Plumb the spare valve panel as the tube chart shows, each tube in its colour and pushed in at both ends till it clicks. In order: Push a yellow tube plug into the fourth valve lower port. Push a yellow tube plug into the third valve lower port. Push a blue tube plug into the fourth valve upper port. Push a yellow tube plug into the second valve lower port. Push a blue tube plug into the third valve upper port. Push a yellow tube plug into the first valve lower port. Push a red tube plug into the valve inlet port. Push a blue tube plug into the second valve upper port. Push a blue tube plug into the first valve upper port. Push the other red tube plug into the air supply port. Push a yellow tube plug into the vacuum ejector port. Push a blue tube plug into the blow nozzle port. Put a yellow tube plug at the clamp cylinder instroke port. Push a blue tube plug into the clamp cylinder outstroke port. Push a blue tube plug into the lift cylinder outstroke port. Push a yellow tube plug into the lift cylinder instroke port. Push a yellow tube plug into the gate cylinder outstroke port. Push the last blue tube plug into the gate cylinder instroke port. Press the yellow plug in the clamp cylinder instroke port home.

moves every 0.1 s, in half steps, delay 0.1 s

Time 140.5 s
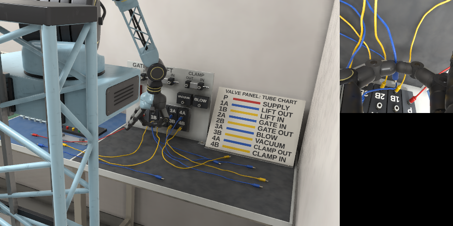C520 R487640590499599517400498507000t500488658i530606672m500507661r470600675e445473537

R511490564497548497500
R516496570497538497500
R515506563497522497500
R514508545500510498500
R511504521
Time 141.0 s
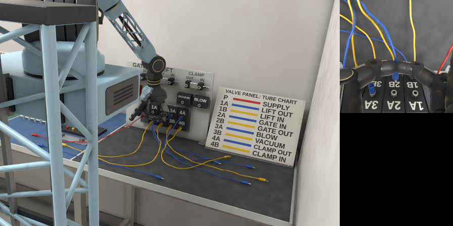C520 R490639606506599512408501538000t500488658i530606672m500507661r470600675e429487539

R505500505t500515490m500476483
Rt500512492i500501499m500481487r500499500
Rt500508495i500500499m500486491r500498501
Ri500501499m500486492
R503498503i500504497r500498501
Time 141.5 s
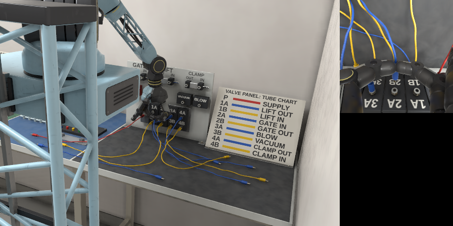C520 R491639607506599514408500539000t500488659i530602674m500508661r470599675e429489539

R507494514502500499500r500499500
R509492523502502499500
R509494523m500486491
R508498518r500498500
R506502516502500500500
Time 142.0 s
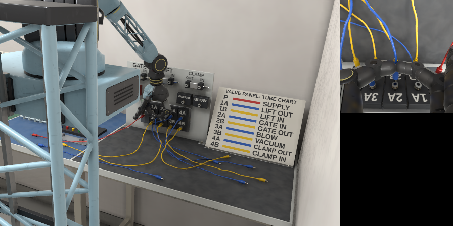C520 R492638611507599514408501540000t500488659i530601674m500508662r470597676e429491540

R505502514r500498501
R504502509
R504498507
Rt500509495i500507496m500485490
R503498505t500510493m500482488
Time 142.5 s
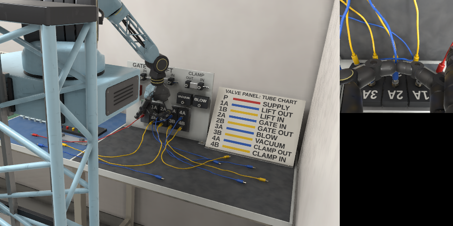C520 R493638614507599515408500540000t500488659i530601674m500508662r470595677e431493540

Rt500512493m500480487
Rt500513492m500478485
Rt500515491m500476483
Rt500516489m500474480
hold
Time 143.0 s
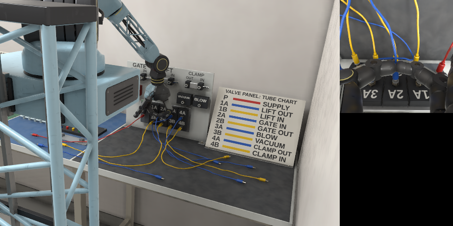C520 R493638614507599515408500540000t500488659i530607671m500508662r470594677e431493540

hold
R503498511
R506496516
R508496518
R509496521m500474481
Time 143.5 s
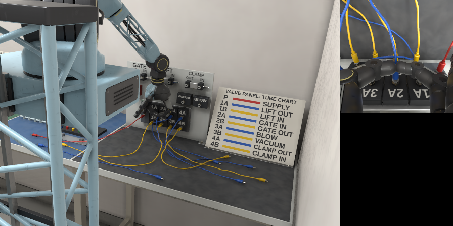C520 R494638615507599515408500540000t500488659i530607671m500508662r470594677e431494541

R507496520
hold
R501496502e504490499
R498496493
R498498491
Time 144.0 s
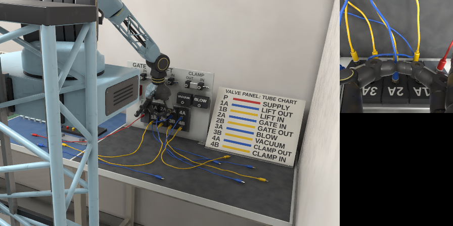C520 R494638616507599515408500540000t500488659i530607671m500508662r470594677e432494541

R498498493
hold
hold
hold
Rt500514491i500503498m500477483r500503498
Rt500504495i500505496m500491491r500514492
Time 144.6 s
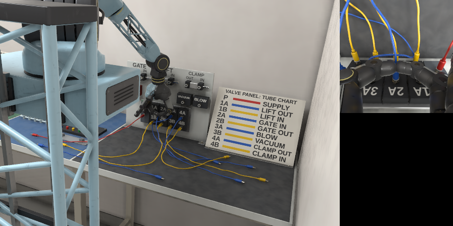C520 R494638616507599515408500540000t500488659i530607671m500507662r470594677e432493541

Rt500493500i500513490m500507497r500524485
Rt500489501m500513498r500521487
Rt500488501m500514499r500514490
Rt500494500i500507494m500509501r500509493
Rm500503501r500506495
